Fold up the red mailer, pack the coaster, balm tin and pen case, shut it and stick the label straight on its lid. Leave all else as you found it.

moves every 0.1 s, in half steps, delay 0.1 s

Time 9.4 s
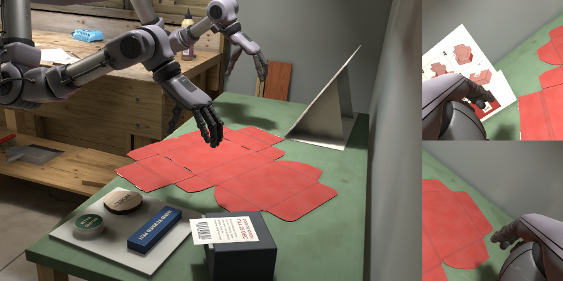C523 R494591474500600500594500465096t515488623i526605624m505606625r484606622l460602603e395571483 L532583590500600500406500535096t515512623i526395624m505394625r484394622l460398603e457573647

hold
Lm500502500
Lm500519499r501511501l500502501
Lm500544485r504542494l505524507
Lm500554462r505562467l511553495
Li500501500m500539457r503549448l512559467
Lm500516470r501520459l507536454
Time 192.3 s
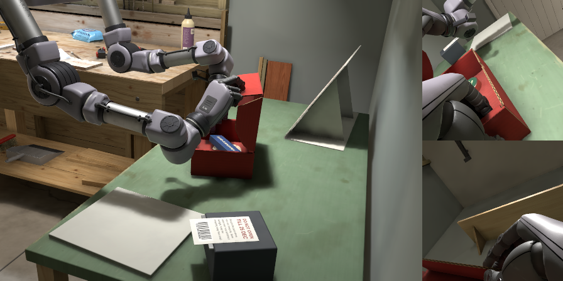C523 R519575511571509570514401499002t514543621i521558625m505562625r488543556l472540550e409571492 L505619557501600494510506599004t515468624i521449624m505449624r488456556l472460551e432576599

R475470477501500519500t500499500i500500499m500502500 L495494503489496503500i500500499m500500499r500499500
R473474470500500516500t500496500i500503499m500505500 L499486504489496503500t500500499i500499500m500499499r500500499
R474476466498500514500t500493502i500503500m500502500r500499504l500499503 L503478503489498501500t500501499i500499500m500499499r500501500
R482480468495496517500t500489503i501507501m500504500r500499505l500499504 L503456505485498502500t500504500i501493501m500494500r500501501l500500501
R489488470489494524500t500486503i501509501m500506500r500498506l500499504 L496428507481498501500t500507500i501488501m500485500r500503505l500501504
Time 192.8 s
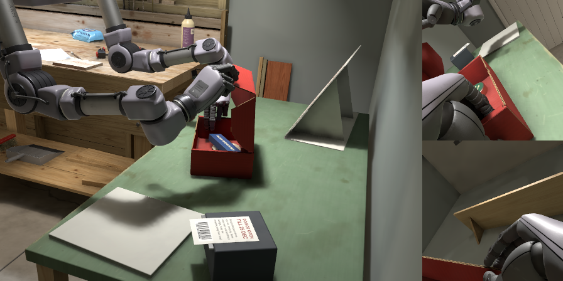C523 R513568505568521570530405499010t514539621i522562624m505566625r488542557l472540551e397576490 L504617557499599484507516599009t515471624i521446624m505447624r488456556l472461551e432577604

R498492470486492529500t501488502m500506500r500499505l500499505 L492422514477498502500t500505500i501489501m500487501r500503506l500501505
R501494471485490531500m500503500r500499505 L489436520474498505500t500498500i500496500m500495501r500502507l500501505
R503494472483490533500t500496500l500499504 L493454525475490508500t500499501i500497501m500498501r500501505l500501504
R503494472482490535500t500498500m500499500 L502466530480480511500t500503501i501495501m500496501l500500503
R503496472483490533500 L508478533488474515500t500503500l500500502
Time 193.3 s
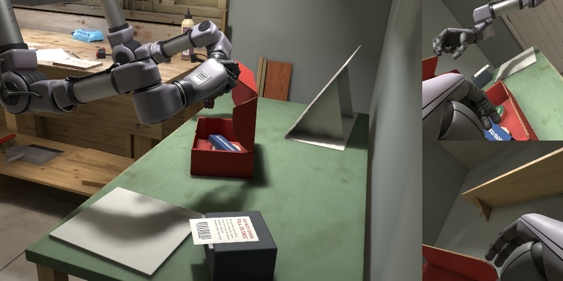C523 R511566496551549570556419516032t515524624i523571625m505572625r489540565l473538559e399573482 L503598561497593463500537593026t515475624i522434625m505434625r489460565l473463558e431578623

R505496472483488533500 L512482534491470518500r500500501
R505496472483488533500 L514482533491470518500
R505496474483490533500 L515482531491470518500i500499500m500499500
R507500475483490533500 L519480528493468517500
R513502474483490531500 L526478526493468517500
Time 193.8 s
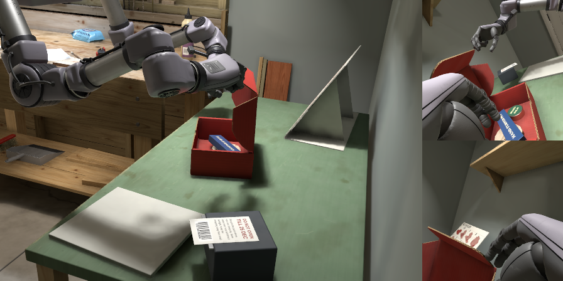C523 R511566489526571565575443533033t515523624i523571625m505571625r489540566l473538559e411565478 L506592569493589455469541586032t515477624i523429626m505429626r489460566l473462559e429576637

R535512476486492521500 L546472514490468514500
R562526477491494512500 L568466502489468511500
R573534482 L572466494489472510500
R573534484 L566468493490474508500
R566534487 L560470493492476508500
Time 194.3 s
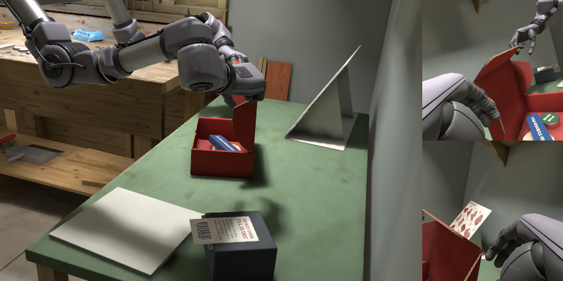C523 R524572483511579561580457541033t515523624i523571625m505571625r489540566l473538559e430550477 L521584570497584445442543569033t515477624i523429626m505429626r489460566l473462559e436574636

R544522491 L567466491491474510500
R518506496498502499500 L577462490489472510500
R502504501 L554474492492478506500
L524490496
hold
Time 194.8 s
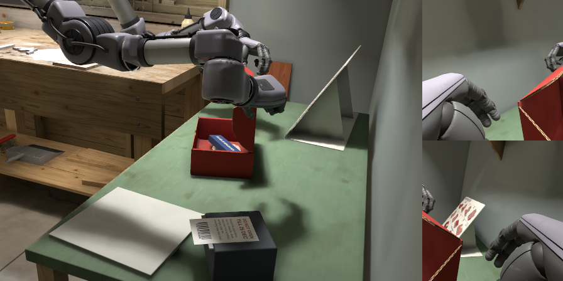C523 R531576481511579560581457541033t515523624i523571625m505571625r489540566l473538559e436542477 L537576568502579439426543552033t515477624i523429626m505429626r489460566l473462559e443572629

R500502500
hold
hold
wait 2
L498500501
hold
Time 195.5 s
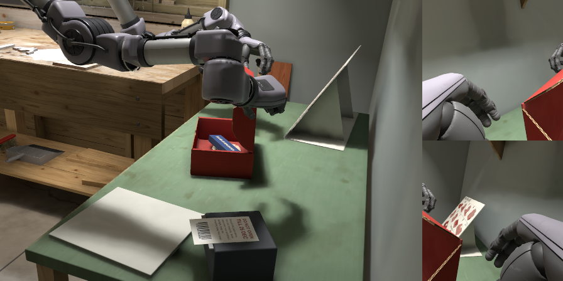C523 R531576481512579560581457541033t515523624i523571625m505571625r489540566l473538559e436542477 L537576568503579439426543552033t515477624i523429626m505429626r489460566l473462559e443572629

hold
hold
R501500527500498500500 L493500480500498500500
R502500554500496500500 L487500457500496500500
R499502560 L484500452
R497500551501498498500 L489500458
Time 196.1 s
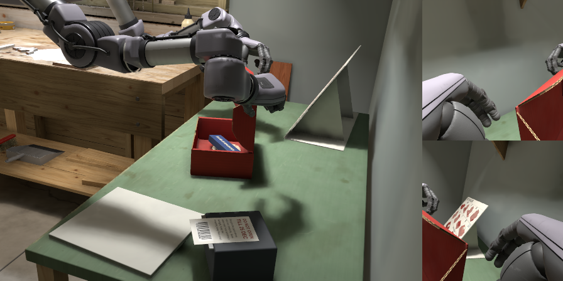C523 R532576487511579560580457542033t515523624i523571625m505571625r489540566l473538559e436545480 L536576564504579439425543551033t515477624i523429626m505429626r489460566l473462559e442574624

R497500543 L491500463
R498500539 L493500463501498498500
R495500534 L493500465
R496500532 L492500467498500499500
R497502520 L495500480
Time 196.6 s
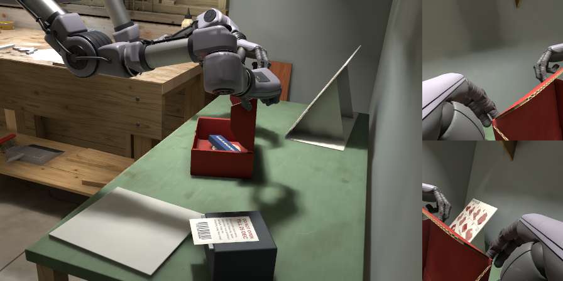C523 R531576499511579560579457543034t514522624i523571625m505571625r489540566l473538559e433552489 L533576553505579439425543550034t513478624i523429626m505429626r489460566l473462559e438576610

R497502510 L496502493t502498501
R484508504501500496500 L484510498499500496500t503498501
R470518504502500492500t502502500 L471518499498500491500
R462524502505502491500t503502501 L463524500496498491500t504497500
R465524501505502489500 L462524502494498490500
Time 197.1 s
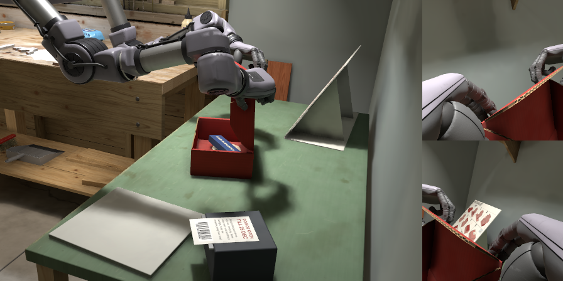C523 R527578501513579560578455543034t514522624i523571625m505571625r489540566l473538559e429556490 L530577551508579439426546550034t514478625i523429626m505429626r489460566l473462559e434577609

R467526501503500488500t501506499i500497500m500497499r500500499l500500499 L465526501494500490500
R467526501503500488500t500507498r500500497l500500497 L467526501496500491500t501499499i500501499
R479518501i500496499m500496499 L479518501498500493500i500502499
Rt499503500m500498500r500500497l500500498 L492508500
R500502500t499500500i500497499r500500497l500500498
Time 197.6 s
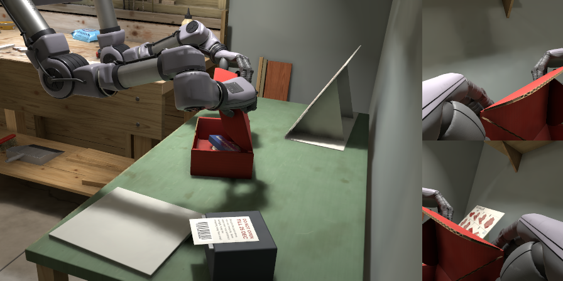C523 R519583501521576562574447540028t516527623i523572625m505568624r489540563l473538557e419565490 L522583552515576436430554547033t516476624i523428625m505429626r489460566l473462559e423580611

Rt500499500i500498500m500501500r500501498l500501498 Lt500499500i500503500
Rt500499500
R500502500t500499500i500498500r500500501l500500501 Lt499499501
Rt500499501m500501501
Rm500501501r500499502 Lt499499500i500503499
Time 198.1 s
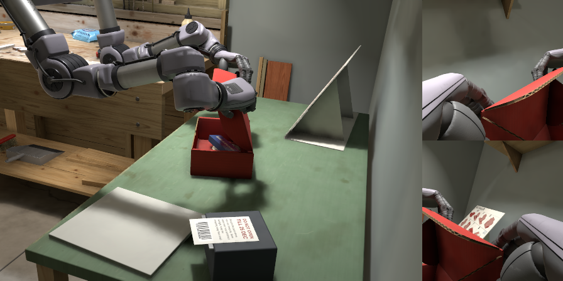C523 R520583501521575562574446540029t515525624i523571625m505568624r488541561l473538555e419565490 L522583552515575436430554547033t516477624i523428625m505429626r489460566l473462559e422580612

Rl500500501
Rt501500500i500499500m500501500r500500502l500500501
Rl500500502
R496506501501500498500 L496506501
R484520498502500492500r500500501 L484520504498500493500i500503500
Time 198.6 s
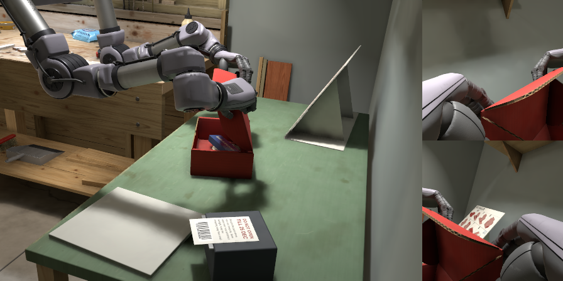C523 R520583501521575562574446541032t515524624i523572625m505569625r489541564l473538558e419565490 L522583552515575436430554547033t515477624i523429625m505429626r489460566l473462559e422580612

R472534497503500488500t501503500i500497500m500499500 L471534507495498488500t500499500i500501500m500503500
R466542495504502486500t501512497i499492498m500494498r500500499l500500499 L466542510495498486500t501491498i500504499m500505498
R469542492504502486500t502521494i499487497m500490497r500500497l500500498 L470544511495498486500t502478494i499510498m500511496r500500497l500500498
R472544490504504486500 L474544512495498486500t503467488i499517495m500514494
R476546489503504488500t501514496i499485497m500493498r500500497l500500498 L476544512497496489500t503471488i499519495m500512495r500500497l500500497
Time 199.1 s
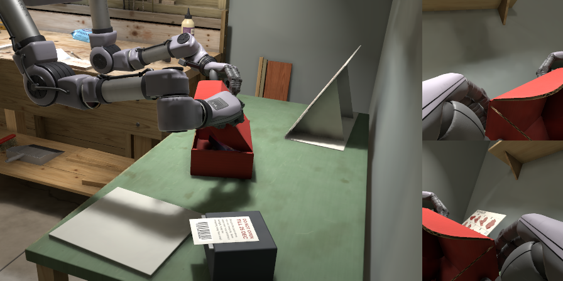C523 R512593499531571564567437538013t516537621i522567624m505562623r489541562l473538556e409570488 L515593554524570433437564544012t515463621i522433624m505438622r489460564l473462558e411582617

R478550490503504488500t501510497i499486496m500493497r500501497l500500498 L480548513497496489500t503480491i499517494m500511495r500500497
R484546490503502488500m500492498l500500498 L485546510497498489500t502485494i499516495m500513495l500500498
R491530495t501507498i499491498m500493498r500501498l500501498 L492528506t502489497i499511497m500511497r500500497l500500498
Rt500499502i500498501m500501502r500501498l500501498 L499510502t502494499i500504500m500506499r500499497l500500498
Rt500497502i500502502m500505503r500501498l500501498 Lt502498500i500499501m500502500l500499498
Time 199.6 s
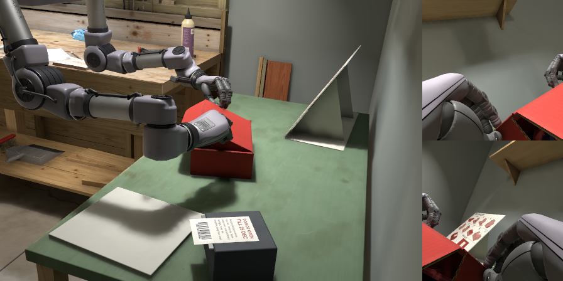C523 R509601498536567565563431535000t515543620i521557623m505553620r488542558l473539554e405571486 L512601556530567432441569542002t514460621i521443622m505442622r489460560l473462555e406582622

Rt500496502m500504503r500500499 L501502498500500500500t502503501i501495502m500499501r500499497l500499498
Rt501498501i500501500m500501501 Lt502506502i501495502m500498501r500499498
Rt501494501i500504500m500505501r500500501 Lr500499499l500499499
Rt500490503i500505502m500505502r500499506l500499505 Lt501504501i500497500m500497501r500500501l500499500
Rt500486503i501506502m500507502 Lt501506502i500499501m500496502r500502507l500501505
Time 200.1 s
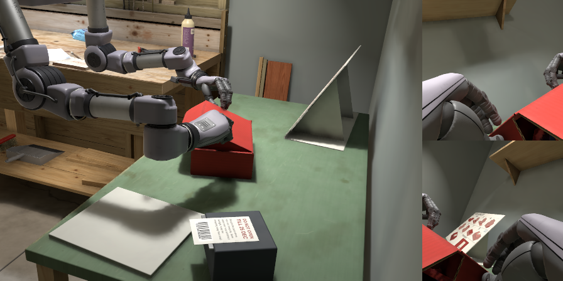C523 R509601498536567565563431536011t515535623i522562625m505561625r488542559l473539553e405571486 L512601557530567432441569542012t515465623i522437625m505440624r488458557l472461552e406582622

Rt500488502i500504501m500504501r500499506l500499505 Lt501508502i500498501m500495502r500501506
Rt501491501r500499504l500499504 Lt501508501m500495501r500501506l500501505
Rt501500500r500499503 Lr500500504l500500503
Rt500504500 Lt500503500i500499499m500499500
L500500500m500501500
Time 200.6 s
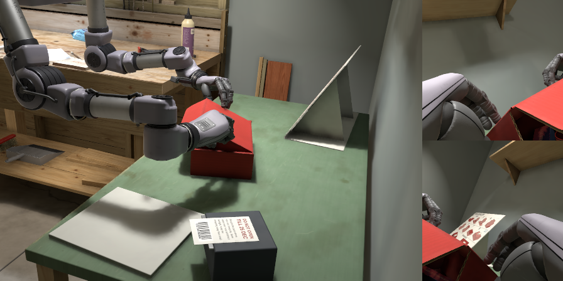C523 R509601498536567565563431536026t515525625i522566626m505565626r489540566l473537560e405571486 L512601556530567432441569542025t515474624i522435626m505433626r489460565l473462559e406582622

hold
Rt500502499 Lt501500500
R493496494501502498500t500501499i500501500m500501500 L502500501t501499500i500501500
R470484480502504492500t500496499i500504500m500505500 L506500502500504500500
R446470471504504486500t500492500i501507500m500508500 L510502503500506500500t500498500
